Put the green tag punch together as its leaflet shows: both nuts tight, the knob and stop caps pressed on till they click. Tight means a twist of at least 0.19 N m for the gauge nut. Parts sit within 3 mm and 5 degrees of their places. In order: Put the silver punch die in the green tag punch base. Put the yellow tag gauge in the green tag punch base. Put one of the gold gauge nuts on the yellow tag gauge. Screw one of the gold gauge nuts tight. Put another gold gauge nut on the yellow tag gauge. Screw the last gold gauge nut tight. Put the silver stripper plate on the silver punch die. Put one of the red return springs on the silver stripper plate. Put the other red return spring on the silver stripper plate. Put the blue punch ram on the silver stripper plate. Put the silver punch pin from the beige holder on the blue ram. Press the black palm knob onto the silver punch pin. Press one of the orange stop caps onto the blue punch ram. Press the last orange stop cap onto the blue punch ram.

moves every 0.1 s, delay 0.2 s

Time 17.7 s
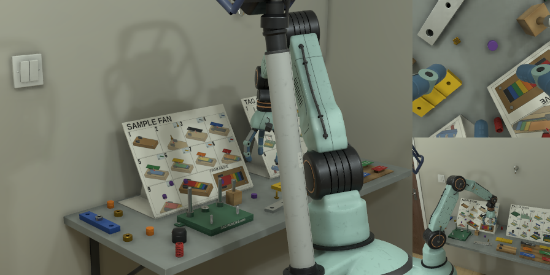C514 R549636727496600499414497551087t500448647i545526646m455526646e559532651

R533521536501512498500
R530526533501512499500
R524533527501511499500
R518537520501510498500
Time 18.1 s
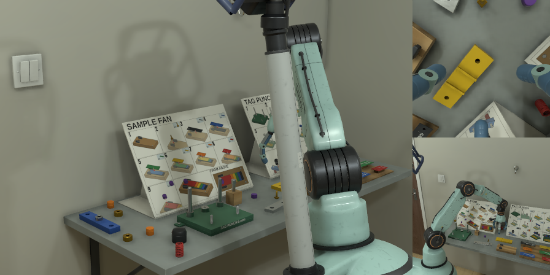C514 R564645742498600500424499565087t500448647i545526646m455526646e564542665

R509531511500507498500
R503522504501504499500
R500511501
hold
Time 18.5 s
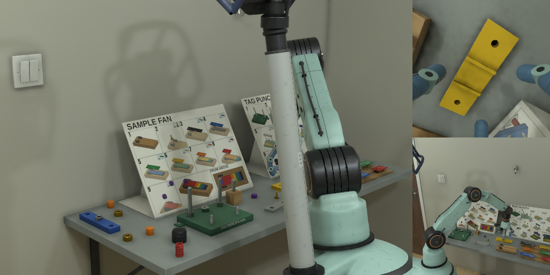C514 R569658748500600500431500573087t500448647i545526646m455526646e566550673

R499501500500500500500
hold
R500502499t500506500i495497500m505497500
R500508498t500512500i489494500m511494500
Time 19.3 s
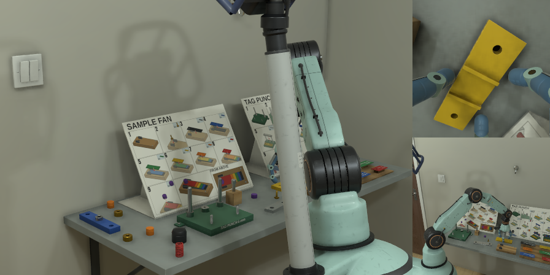C514 R569664747500600500432500573063t500461646i534520646m466520646e565552675

R500502500i502500500m510493500
Rm511492500
Rt500508499i498497499m500498499
Rt500512498i490494497m505496496
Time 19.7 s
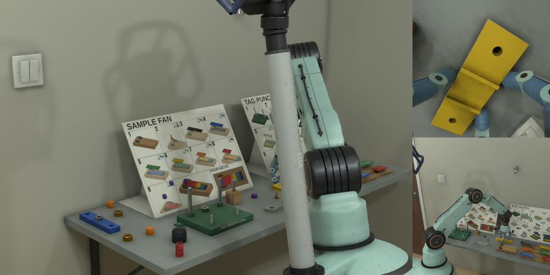C514 R569665747500600500432500574056t500459647i531518647m474516647e565552675

Rt500515497i485492496m509494495
Ri488492496m510492495
Ri493492497
Ri497493498m506491497
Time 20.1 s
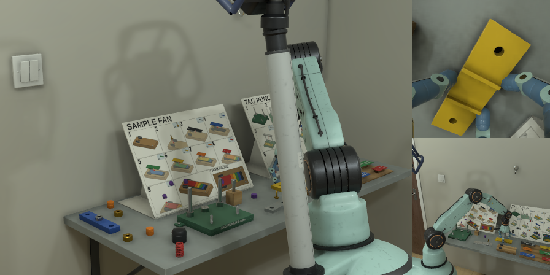C514 R569665747500600500432500574048t500462647i524517645m477517645e565552675

Ri498492499m504491498
hold
R500499500
R500493500
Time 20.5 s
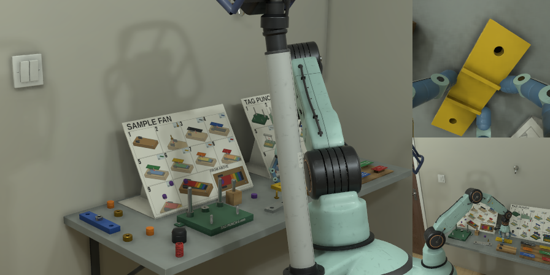C514 R569665747500600500432500574048t500462647i524517645m477517645e565552675

R500485498
R496474493m503490498
R490466485
R483466474
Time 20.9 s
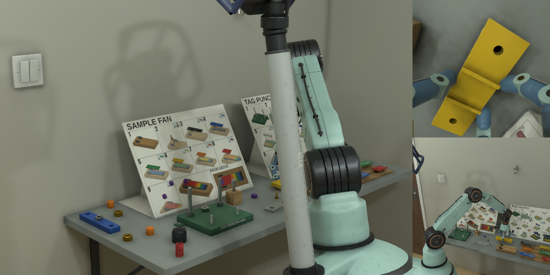C514 R569659746500600500432500574048t500462647i524517646m477517645e565549672

R477472465i493493497m506494497
R474479460
R472484457
R471487456
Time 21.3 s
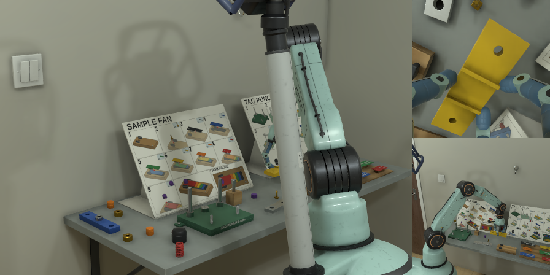C514 R559646732500600501432499574048t500462647i524517645m477517645e561536658

R471490455
R471493455
R470494455
R471495456
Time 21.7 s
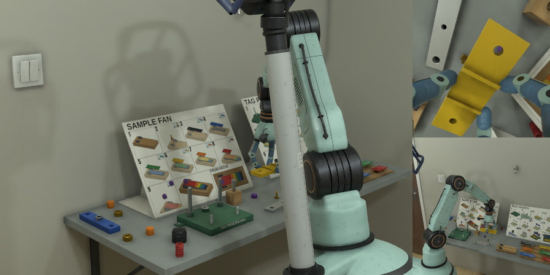C514 R546642713501600501432500574048t500462647i523517645m478517645e557527643

R471496455
R470497455
R470498455
R471499455
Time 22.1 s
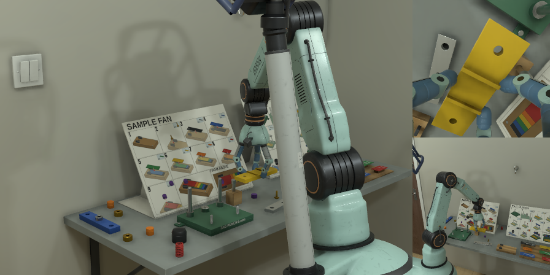C514 R533640694501600501432500574048t500462647i523517645m478517645e556522630

R471500456
R470503456498500501500
R470506456
R474515461m504493498
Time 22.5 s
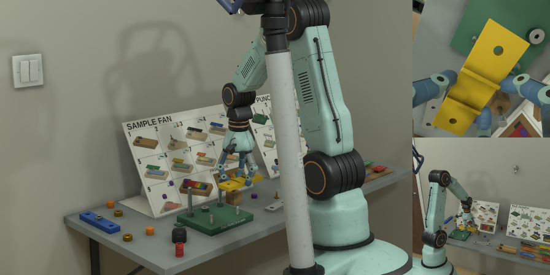C514 R520640674501600501432500574048t500462647i523517645m478517645e557519621

R479522468
R487523482
R495520493
R499511499
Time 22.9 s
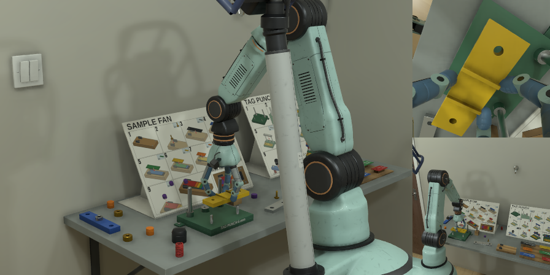C514 R511648661501600500432500574048t500462647i523517645m477517645e554520622

hold
R500500500
hold
hold
R500502500500499499500
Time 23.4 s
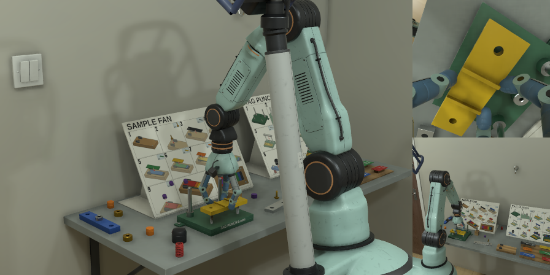C514 R511651661500600500432500574048t500462647i523517645m477517645e552521623

R501504499499499498500
R500506499
R500508500
R500512500
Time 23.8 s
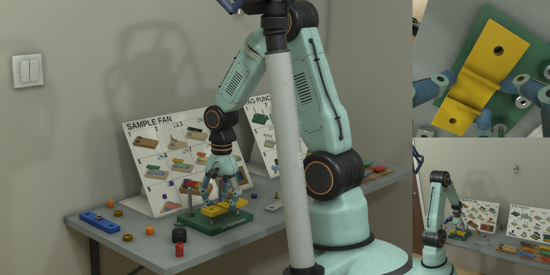C514 R511653661502600499432502573048t500462647i523517645m477517645e551522625

R500514500
R500513500
R500510500
R500506500
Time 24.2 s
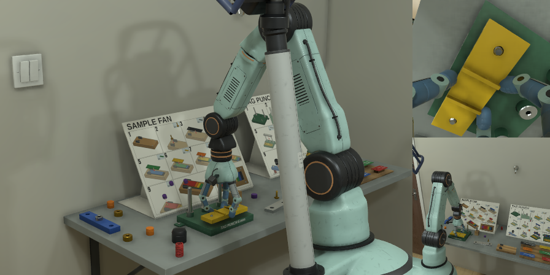C514 R511658661502600499432502573048t500462647i523517645m477517645e547524628

R500502500
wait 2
Rt500506499i497497499m503496499
R500501500500501500500t500501500i499500500m501500500
Rt500498500i502501500m498501500
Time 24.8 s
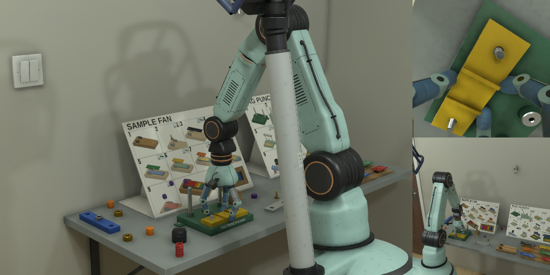C514 R511660661502600499432502573048t500462647i523517645m477517645e546524629

R500501500500500500500t500496500i504502500m496502500
Rt500493500i511504501m489504501
R500500500t500493500i514504501m486504501
R500495500t500498500i515504501m485504501
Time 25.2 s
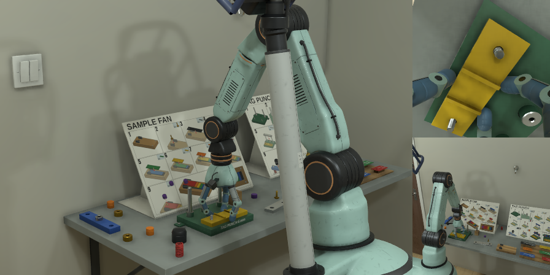C514 R511660661502600499432502573055t500458647i526519645m474519645e546524629

R500487500500498500500t500503500i512503501m488503501
R498475499500492500500i503501501m497500501
R495465497500485500500i498499501m502499501
R487459493500479500500m504498500
